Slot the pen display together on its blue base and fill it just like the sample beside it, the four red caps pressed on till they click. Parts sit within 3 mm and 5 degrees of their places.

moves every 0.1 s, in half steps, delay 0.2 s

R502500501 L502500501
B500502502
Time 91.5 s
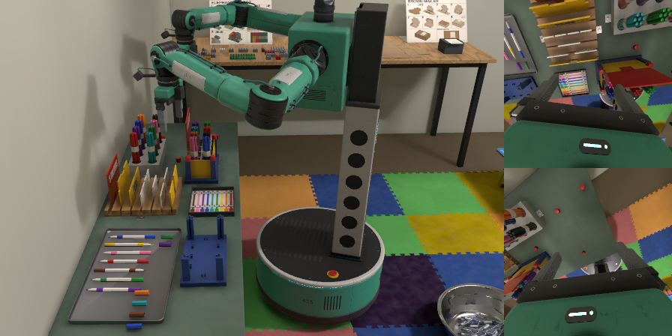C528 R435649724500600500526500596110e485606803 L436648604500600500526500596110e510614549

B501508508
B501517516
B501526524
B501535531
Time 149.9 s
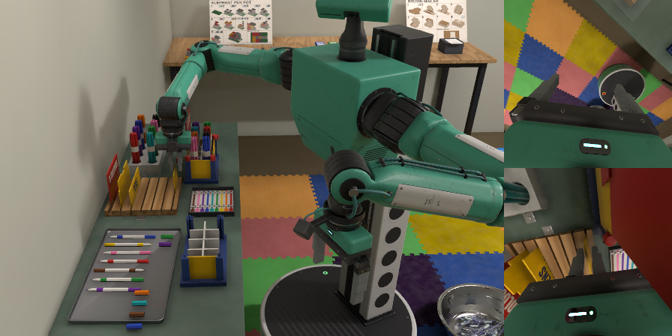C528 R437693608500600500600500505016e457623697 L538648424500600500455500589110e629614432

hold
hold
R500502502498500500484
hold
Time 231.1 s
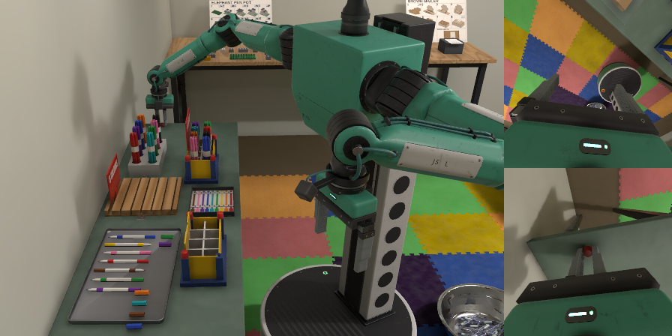C528 R403707734500600500600500505017e481604720 L538630424500600500455500589110e629597432

R501402498
R505394488
R509396475
R516410453
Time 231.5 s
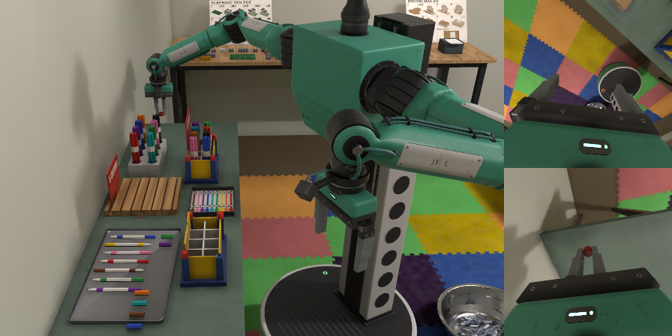C528 R403691734500600500600500505017e489602725 L538630424500600500455500589110e629597432

R523428431e537508516 Le496494499
R530454411
R533476398
R536494393
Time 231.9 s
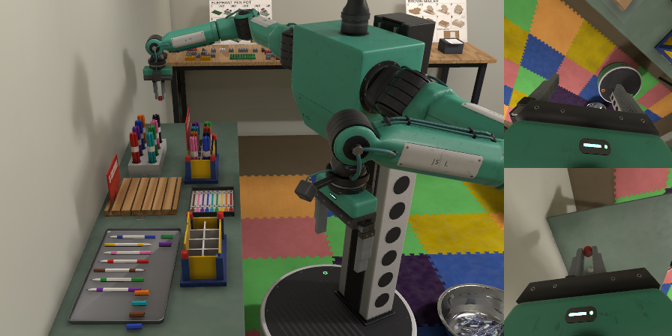C528 R406672725500600500600500505017e498602729 L538630424500600500455500589110e629597432

R536502393
R534504391
R534504391
R534506391
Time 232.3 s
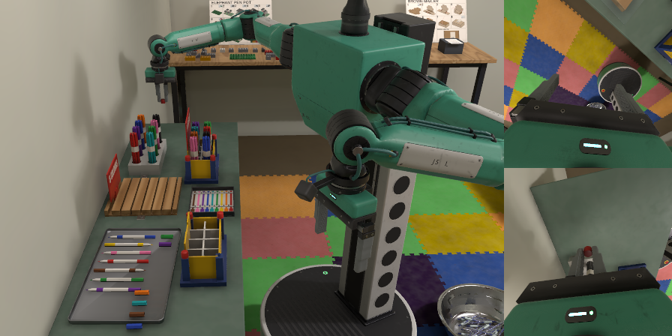C528 R412669703500600500600500505017e501602730 L538630424500600500455500589110e629597432

R534506391
R533504389
R532504392
R532504392
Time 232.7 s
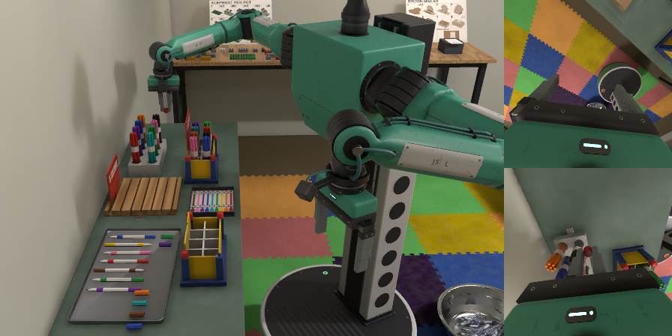C528 R419669680500600500600500505017e497601729 L538630424500600500455500589110e629597432

R532504392
R530504392
R530504392e437492461 Le494496499
R530504392e432488455
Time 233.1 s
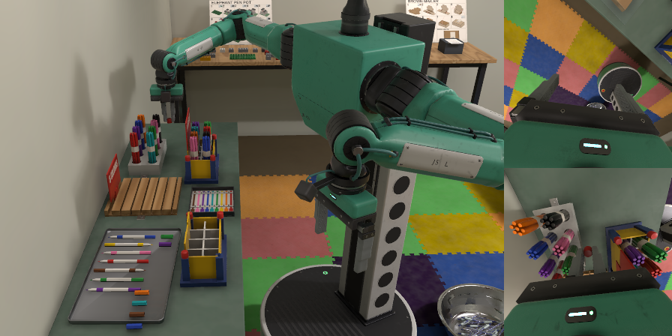C528 R425670657500600500600500505017e488601725 L538630424500600500455500589110e629597432

R528502393e430488447
R530504392e426492438
R529502390e427490435
R527504391e427488427
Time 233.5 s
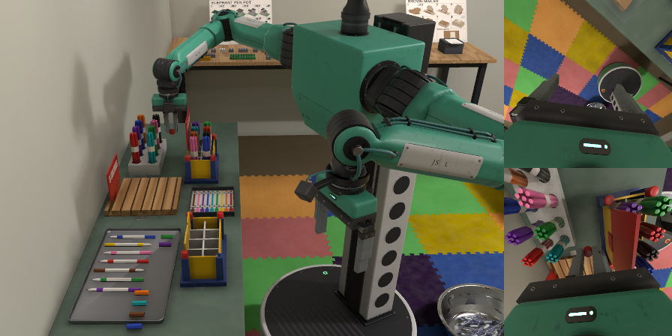C528 R431670634500600500600500505017e474599715 L538630424500600500455500589110e629597432

R528504393
R528504393
R529504390
R529504390
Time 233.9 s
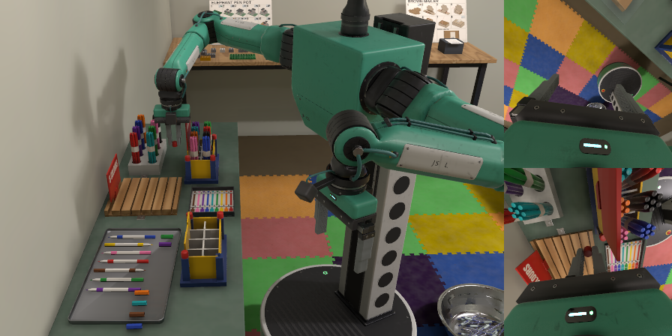C528 R437671611500600500600500505017e458598700 L538630424500600500455500589110e629597432

R528502393e446490394
R528504393
R528504393
R530504394
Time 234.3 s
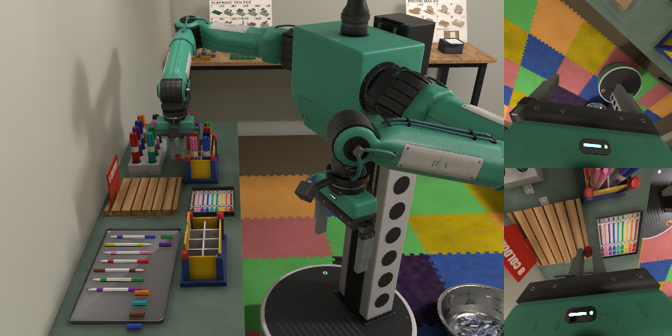C528 R442671591500600500600500505017e445597679 L538630424500600500455500589110e629597432

R530502394
R533504396e481496385
R534504393e487496386
R535502395e495498384
